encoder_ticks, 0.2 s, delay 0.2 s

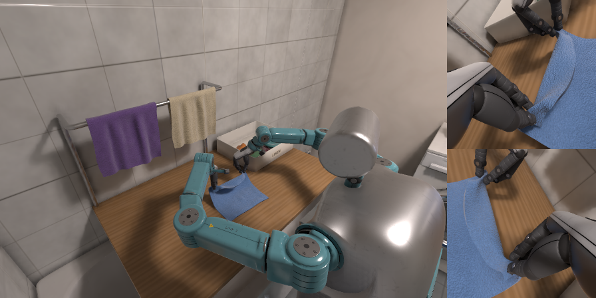R joints 99 32 -81 85 79 -61 18, 630 -98 85, -8 2 -100, 80 60 -5, 1, tips 14 34 126, 21 50 126, 4 51 126. L joints 97 28 -78 80 81 -62 9, 634 76 86, -8 -2 -100, -73 68 4, 3, tips 15 -33 126, 21 -52 126, 4 -51 127. Torso joints 185. Base. Camera 4 574 762, 64 -57 -51, -67 -74 -1
3171,2416,1123,3011,2943,1348,2248,1,14,34,126,21,50,126,4,51,126,3149,2368,1162,2955,2968,1338,2149,3,15,-33,126,21,-52,126,4,-51,127,185,0,0,2048

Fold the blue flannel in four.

3193,2448,1102,3121,2906,1335,2367,0,17,49,121,20,42,123,5,47,124,3152,2408,1170,3027,2982,1320,2155,0,16,-49,122,20,-43,123,4,-45,124,184,0,0,2048
